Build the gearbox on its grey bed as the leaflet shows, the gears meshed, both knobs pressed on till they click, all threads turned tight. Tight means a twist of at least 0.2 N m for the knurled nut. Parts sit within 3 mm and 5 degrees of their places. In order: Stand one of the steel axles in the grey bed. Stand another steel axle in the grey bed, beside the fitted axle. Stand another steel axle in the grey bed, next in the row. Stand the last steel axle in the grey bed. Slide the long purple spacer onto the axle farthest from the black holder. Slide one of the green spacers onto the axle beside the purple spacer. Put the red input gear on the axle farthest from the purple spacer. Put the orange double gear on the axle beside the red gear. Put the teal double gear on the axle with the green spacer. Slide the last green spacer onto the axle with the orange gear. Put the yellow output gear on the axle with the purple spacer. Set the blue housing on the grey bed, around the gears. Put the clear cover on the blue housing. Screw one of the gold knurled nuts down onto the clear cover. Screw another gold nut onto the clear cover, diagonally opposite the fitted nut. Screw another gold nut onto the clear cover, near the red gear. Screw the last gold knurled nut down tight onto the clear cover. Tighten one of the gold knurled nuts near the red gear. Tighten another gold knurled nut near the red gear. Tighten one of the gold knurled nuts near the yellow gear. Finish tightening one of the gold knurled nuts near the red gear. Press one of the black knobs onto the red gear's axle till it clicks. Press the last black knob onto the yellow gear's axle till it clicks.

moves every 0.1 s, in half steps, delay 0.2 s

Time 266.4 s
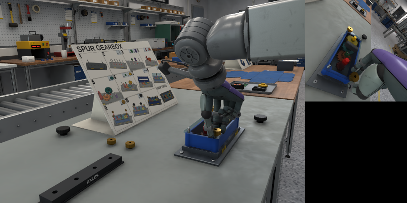C514 R534552389500600499560501580027t515526622i524567623m506567622r492529566l483531557e538499351

R501498499501392501500r499502507l500501509
R503498500501394501500
R503498500500396503500r500501503
R504498501500396503500r500500502l500501502
R503498503500398503500r500500501l500501502
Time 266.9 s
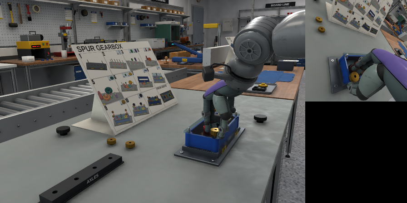C514 R534552388501600499466501594030t515525622i524570623m506569623r491531577l482532569e561499345

R503498503499398504500
R501498501499398504500
R501498501499394504500
R501498501497394503500
R501498501497394500500
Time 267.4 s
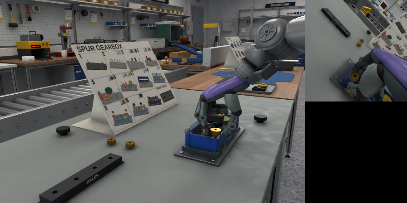C514 R534552388501600501404501528030t515525622i524570623m507570623r491531578l482532570e575499360

R501498501497392500500
R500498500497392500500
R500498500497392500500
R500496500497392500500i500497500m500499500
R501496501497392500500t500503501i500494500m500495500
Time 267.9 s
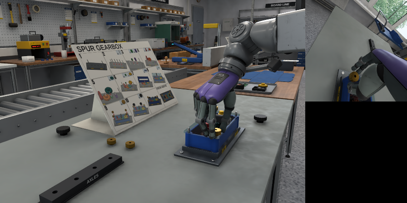C514 R535552389500600502424501436030t515525622i524570623m507570623r491531578l482532570e568499385

R501498501497394497500t500504501i500493500m500494500
R500498500497420497500t500505500i500492499m500494500
R499498499497462497500t500505500i500493499m500494500
R503498500499490499500t500502500i499499500m500500499
Rt500507498i499496499m500497498r500500499l501500500
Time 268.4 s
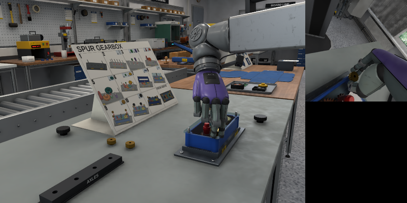C514 R534552389499600500497500400020t515529622i524564623m507564623r491531578l482532570e547499396

Rt501513495i498493498m499494497r500499496l501499497
R500498500500528500500t502521492i498488497m499489496
R501498499500570500500t503525489i497485496m499486494r500499496l502499496
R503498500500600500500i497484496r500499496l502500496
R503498500500608500500r500499496l502500496
